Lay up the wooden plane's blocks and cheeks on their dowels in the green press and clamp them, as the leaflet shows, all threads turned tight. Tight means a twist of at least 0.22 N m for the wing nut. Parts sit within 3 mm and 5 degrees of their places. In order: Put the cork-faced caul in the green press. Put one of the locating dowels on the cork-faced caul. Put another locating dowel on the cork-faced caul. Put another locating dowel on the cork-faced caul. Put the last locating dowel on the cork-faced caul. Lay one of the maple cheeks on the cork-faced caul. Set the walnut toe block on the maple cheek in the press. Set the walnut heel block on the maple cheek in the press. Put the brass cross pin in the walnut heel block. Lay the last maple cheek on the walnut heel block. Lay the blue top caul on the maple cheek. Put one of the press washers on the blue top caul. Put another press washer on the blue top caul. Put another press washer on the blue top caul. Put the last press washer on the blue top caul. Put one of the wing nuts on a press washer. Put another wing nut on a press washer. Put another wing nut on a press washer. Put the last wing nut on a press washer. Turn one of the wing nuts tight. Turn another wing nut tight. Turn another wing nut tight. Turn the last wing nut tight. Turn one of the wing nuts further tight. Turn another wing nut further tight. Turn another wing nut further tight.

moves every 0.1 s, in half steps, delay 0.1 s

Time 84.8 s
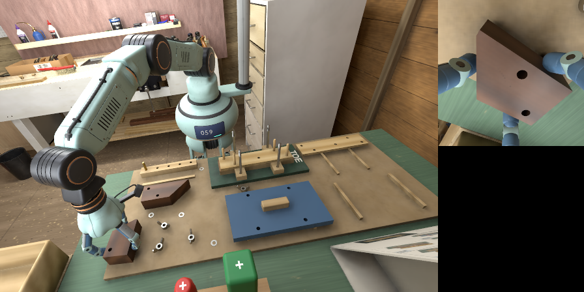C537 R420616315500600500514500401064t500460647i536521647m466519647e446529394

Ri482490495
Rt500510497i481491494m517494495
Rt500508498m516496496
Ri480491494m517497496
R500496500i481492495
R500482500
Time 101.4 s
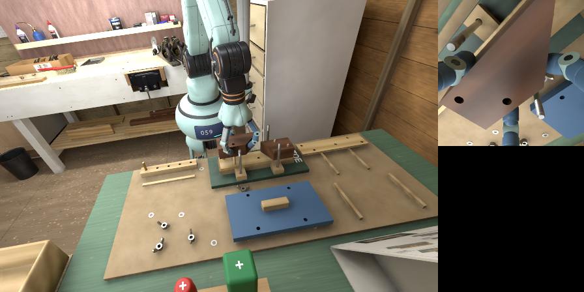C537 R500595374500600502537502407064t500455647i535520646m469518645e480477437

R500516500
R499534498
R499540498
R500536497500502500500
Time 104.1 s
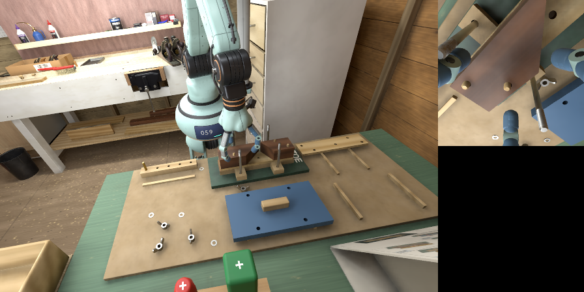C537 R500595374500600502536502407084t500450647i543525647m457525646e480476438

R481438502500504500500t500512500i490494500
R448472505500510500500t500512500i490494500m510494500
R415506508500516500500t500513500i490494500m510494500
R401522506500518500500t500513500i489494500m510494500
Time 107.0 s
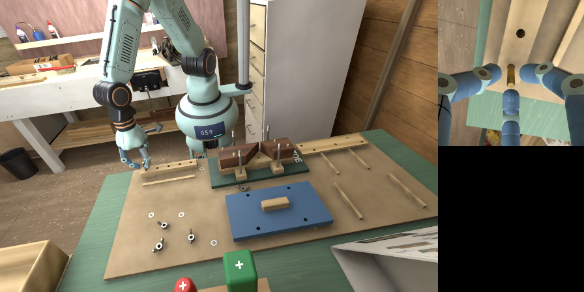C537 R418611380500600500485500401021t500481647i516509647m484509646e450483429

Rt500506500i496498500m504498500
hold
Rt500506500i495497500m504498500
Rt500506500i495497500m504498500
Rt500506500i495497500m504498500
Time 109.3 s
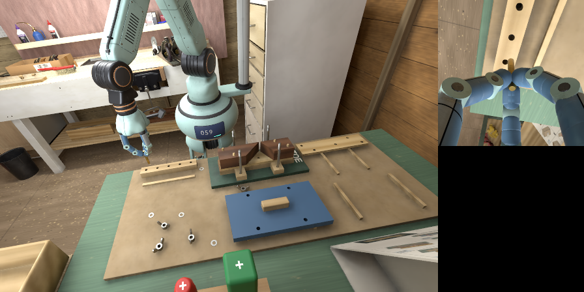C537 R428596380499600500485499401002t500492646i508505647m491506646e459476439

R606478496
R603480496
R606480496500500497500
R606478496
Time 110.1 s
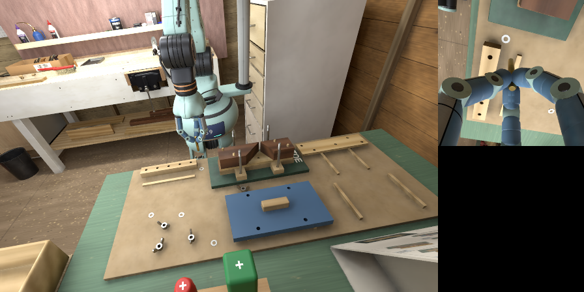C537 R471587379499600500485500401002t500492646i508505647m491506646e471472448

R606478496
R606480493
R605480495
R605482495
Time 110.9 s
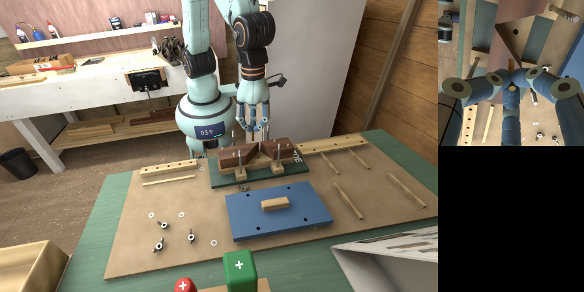C537 R516585377499600500485500401002t500492646i508505647m491506646e484475441

R503568500
R498552501
R497528500
hold
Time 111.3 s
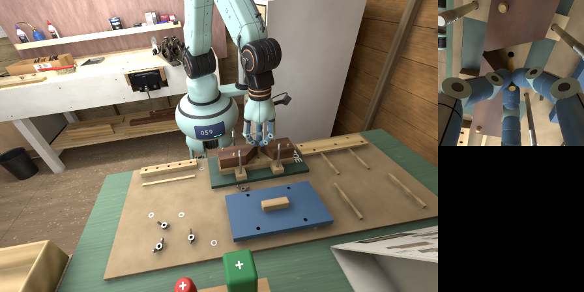C537 R517598377500600500485500401002t500492646i508505647m491506646e487479436

hold
hold
R501504502497500500500
R504508502
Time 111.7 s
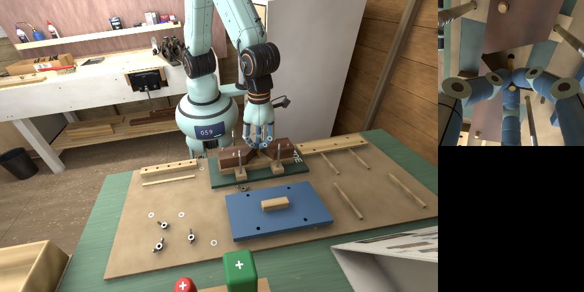C537 R517599377500600499485499401002t500492646i508505647m491506646e487479436

R504508502497500500500
R501508502
R498510501
R500510500
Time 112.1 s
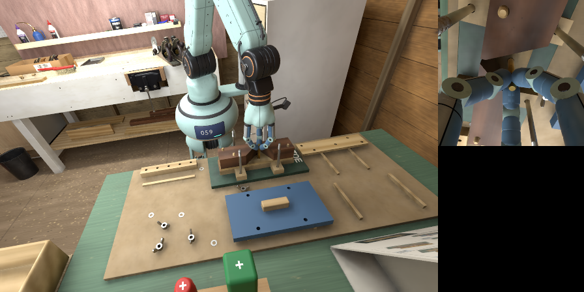C537 R518601377500600498485498401002t500492646i508505647m491506646e488479435

hold
hold
hold
R500504500
R500508500
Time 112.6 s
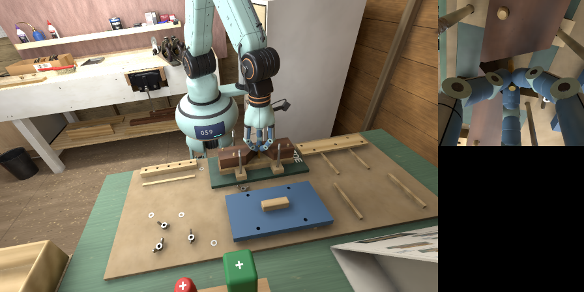C537 R518602377500600498485498401002t500492646i508505647m491506646e488479435

hold
R500502500
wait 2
Rt500504498i494497497m506497497
Rt500501500i499500500m501500500
Rt500498500i502501500m498501500
Rt500496500i504502500m496502500
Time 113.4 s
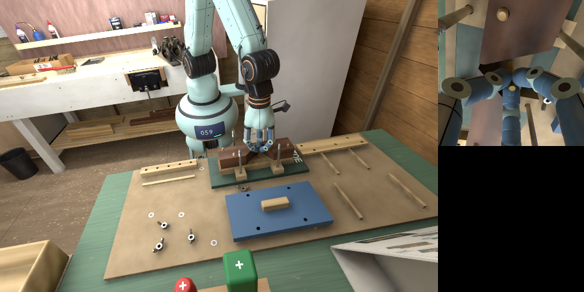C537 R518602377500600498485498401005t500491647i509506647m490506647e488480434

Rt500492499i506503499m494503499
Rt500492500m494503500
Rt500495500m498501500
Rm500500501
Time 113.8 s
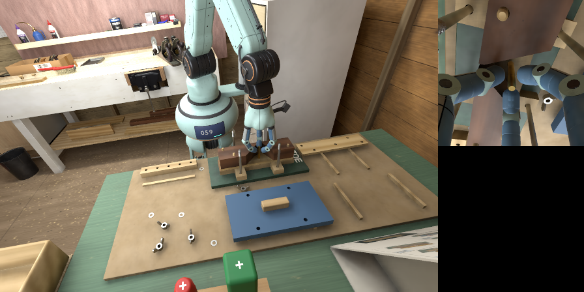C537 R518602377500600498485498401018t500483646i515509646m485509646e488480434

hold
hold
R500478500
R500452500t500494500i505503500m494503500
R500426500t500482500i516509500m484509500
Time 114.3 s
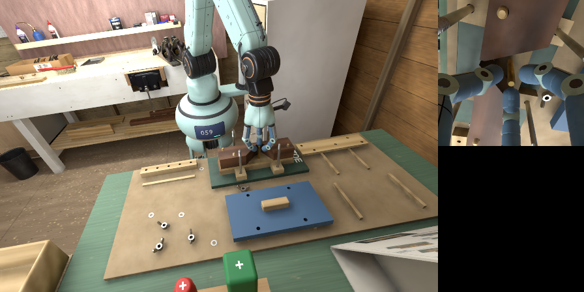C537 R518597377500600498485498401020t500482646i516509646m485509647e487478437

R504416502t500476501i525515501m474515500
R522430506502498499500t500471501i529517501m471517500
R542456508502496499500t500477500i521512500
R557488509500494500500t500485499
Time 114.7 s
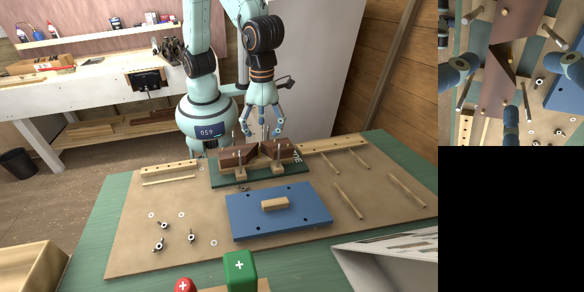C537 R522583378501600498486498401085t500450648i544526648m456526647e485474444

R564512511501494502500
R563524512501494502500
R563526512502492499500
R563526512500492497500
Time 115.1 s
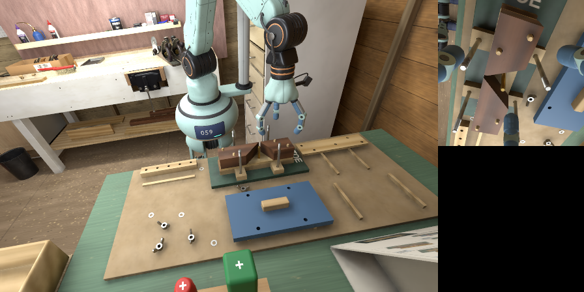C537 R536587381500600499492499400096t500444647i548528647m452528647e491477440

R563526512500494500500
R563524512500494500500
R561524511502494499500
R561526511500494497500
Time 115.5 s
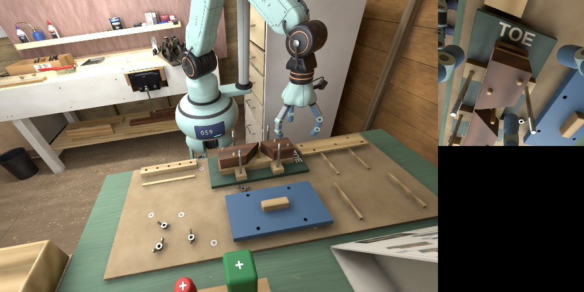C537 R549592384500600499496499400096t500444647i549528647m452528647e500482437

R563526512499494498500
R563526512500492500500
R563524512500492500500
R564524511502494499500
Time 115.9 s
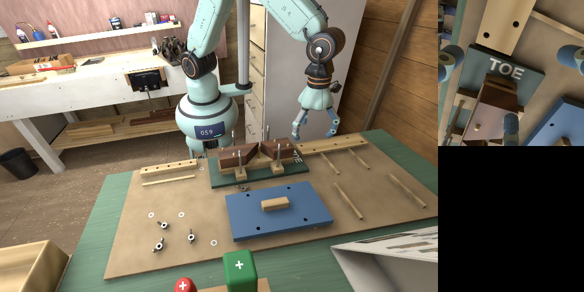C537 R562597386500600499501499400096t500444647i549528647m452528647e506486435

R561524511502494499500
R561526511499494498500
R563526512499494498500
R563524512500494500500
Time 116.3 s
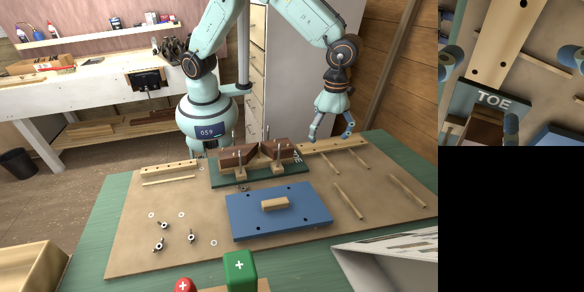C537 R577603389500600499506499400096t500444647i549528647m452528647e518494433

R563524512502492499500
R560526512
R553526509499494498500
R542524508
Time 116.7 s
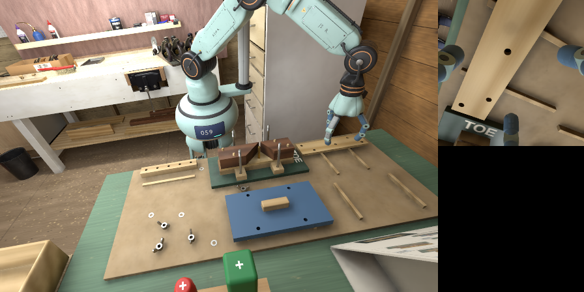C537 R590609391500600500511500401096t500444647i549528647m452528647e527502432

R526522505
R512514503502498499500
hold
hold
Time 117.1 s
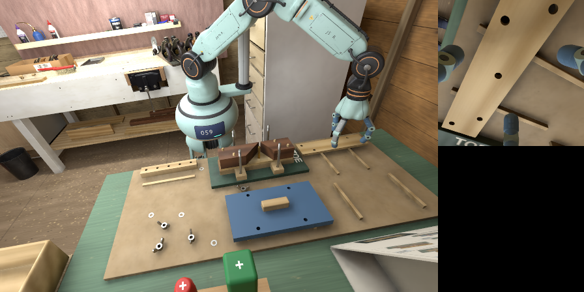C537 R593612392500600500512500401096t500444647i549528647m452528647e530506432

hold
R499512498
R499522498
R500526500
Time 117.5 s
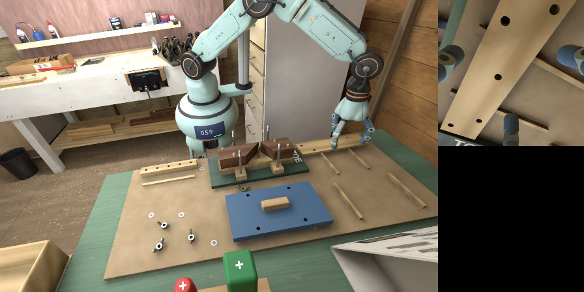C537 R593614392500600500512500401096t500444647i549528647m452528647e530507432

R500526500
R500524500
R500522500
R500514500
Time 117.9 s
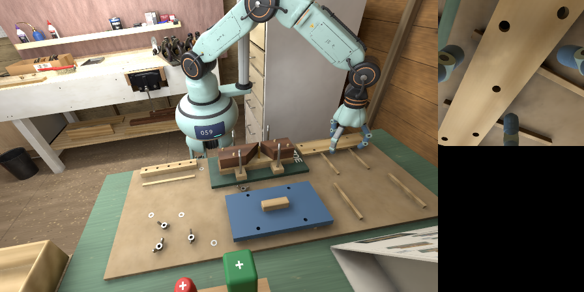C537 R593619392500600500512500401096t500444647i549528647m452528647e531509431

hold
hold
Rt500506500i496498500m504497500
hold
Ri496498500
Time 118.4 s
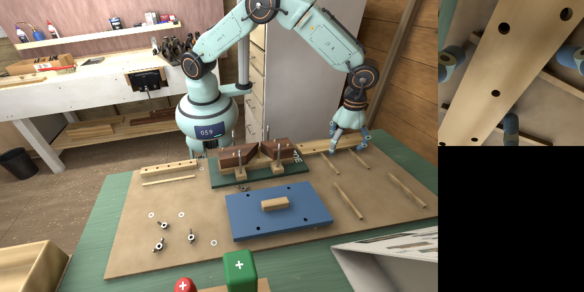C537 R593620392500600500512500401090t500448647i546527647m454526647e532510431

Rt500504500i496498500m504498500
Rt500504500i496498500m504498500
Rt500504500i496497500m504498500
Rt500505500i496497500m504498500
Rt500499500i496497500m504498500
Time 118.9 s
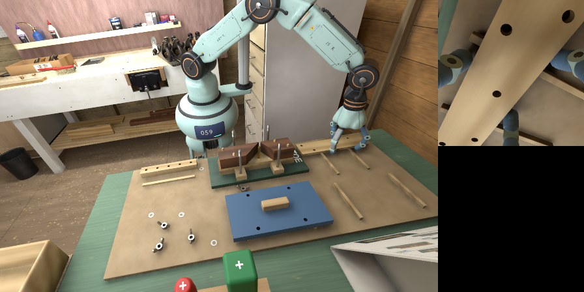C537 R593620392500600500512500401079t500452647i541524647m459524647e532509431

Rt500499500i496497500m504497500
Ri496497500m499500500
Ri500499500m500499500
Rt500505499i497498499m504497499
Rt500509499i492495498m510494498
Rt500511499i489493498m512493498
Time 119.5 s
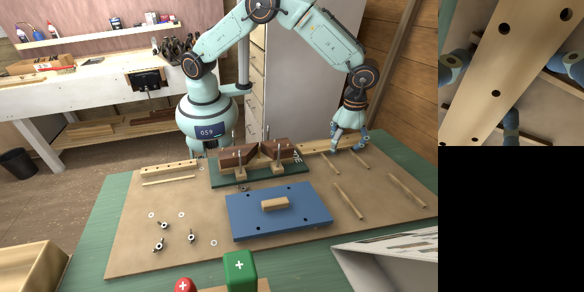C537 R593620392500600500512500401075t500451646i538522647m462523646e532510431

Ri491493498m509493498
Rt500513499i493492499m506492499
Ri496492499m504492499
Rt500512499i497492499m503491499
hold
R500496500i497491498
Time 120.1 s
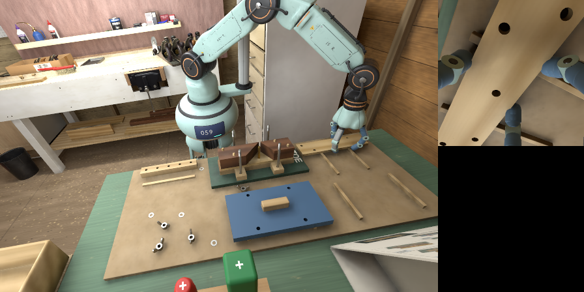C537 R593620392500600500512500401067t500452647i532521646m468521646e532509431

R500482500
R500462500t500512498i498491499m502491499
R500436500
R500416500
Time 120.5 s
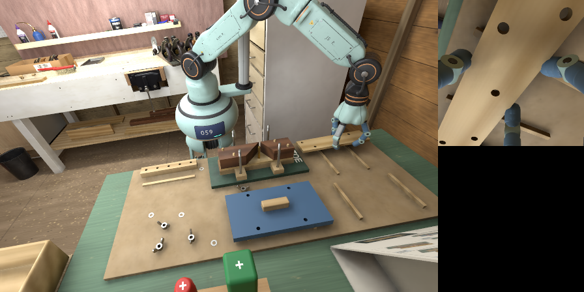C537 R593612392501600500512500401067t500451647i532520646m468520646e529505432

R494404499i499491499m501491499
R485398497
R453418488
R420446481
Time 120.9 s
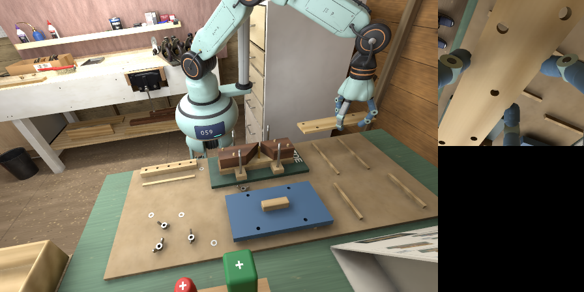C537 R588592391501600500512500401067t500451647i532520646m468520646e521495435

R400468476
R394478474
R392482475
R393484477
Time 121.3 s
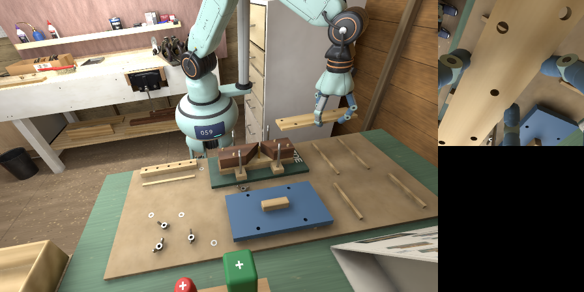C537 R569586386501600500512500401067t500451647i532520646m468520646e510487436

R392484475
R394484474
R394484474500500503500
R392484475
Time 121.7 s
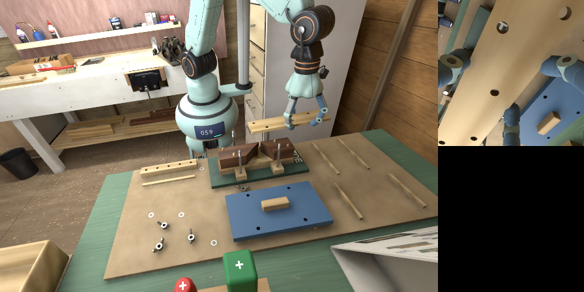C537 R542582380501600500512500401067t500451647i532520646m468520646e494479439

R396494477
R407510478
R437542484
R468570492
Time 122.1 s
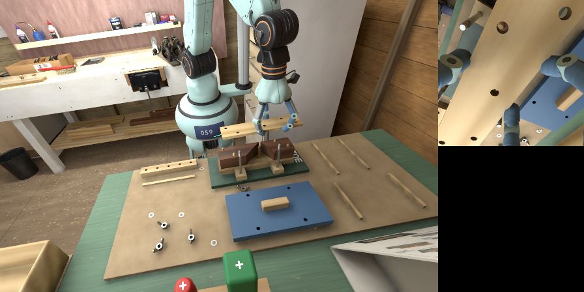C537 R523585375501600500512500401067t500451647i532520646m468520646e487477439

R490572497
R499554498
R500528500
hold
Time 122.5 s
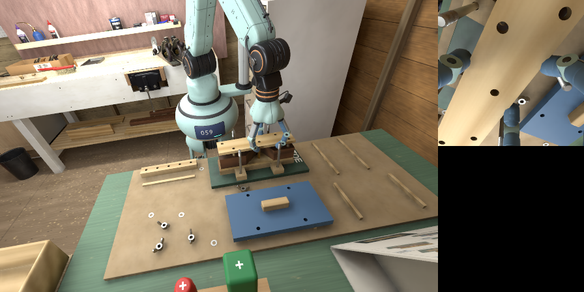C537 R522597375500600500512500401067t500451647i532520646m468520646e489480435

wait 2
R500500500
R500502500
R500506503501502502500
R500508503
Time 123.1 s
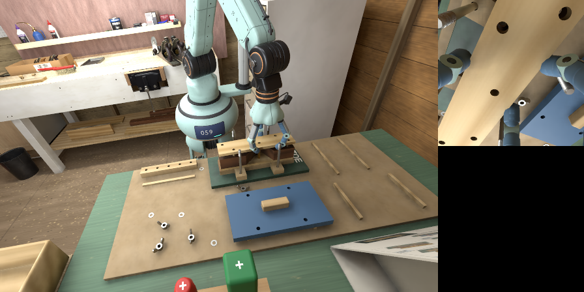C537 R522598375500600500512500401067t500451647i532520646m468520646e489480434

R500510500503500500500
R500510500
R500510500
R500508500
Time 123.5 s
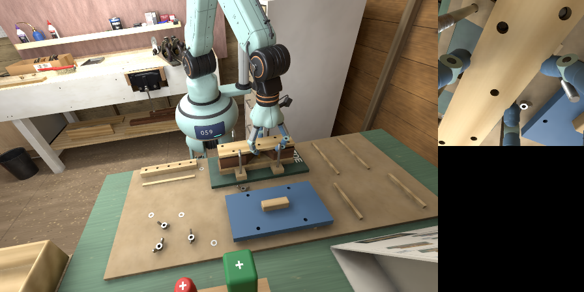C537 R522600375500600501512502401067t500451647i532520646m468520646e490481432

hold
hold
hold
R500498500
R500496500
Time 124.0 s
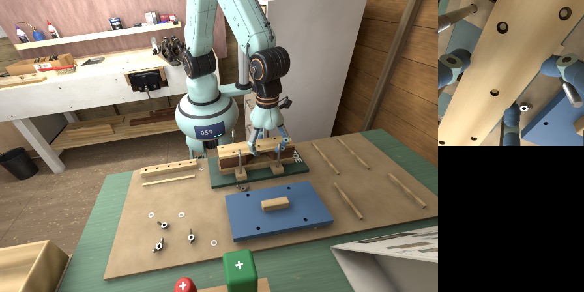C537 R522601375500600501512501401067t500451647i532520646m468520646e490482432

R500500500
R500506500
hold
hold
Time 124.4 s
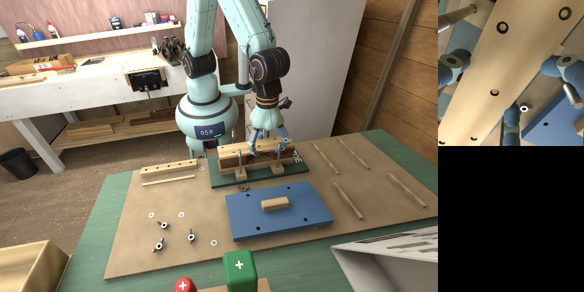C537 R522601375500600501512502401067t500451647i532520646m468520646e490482432

hold
Rt500510499i499495500m502495500
Rt500503500i500498500m500498500
Rt500499500i501500500m499500500
R500502500t500497500i503501500m497501500
Rt500495500i505502500m495502500
Rt500492500i514507500m486507500
Rt500495500
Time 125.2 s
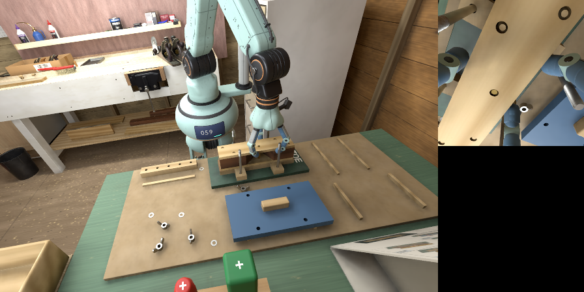C537 R522601375500600501512502401075t500446647i536522646m464522646e490482432

Rt500501500i508504500m492504500
Rt500505500
hold
hold
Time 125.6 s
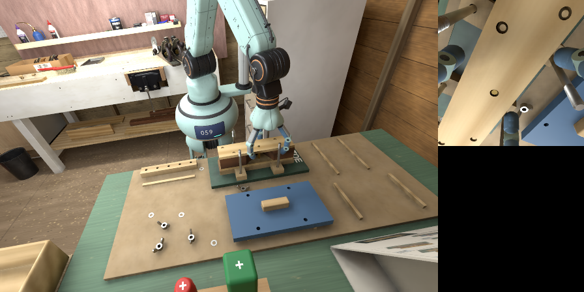C537 R522601375500600501512502401090t500446647i546527646m454527646e490482432

hold
hold
R500478500
R500456500
R500440500
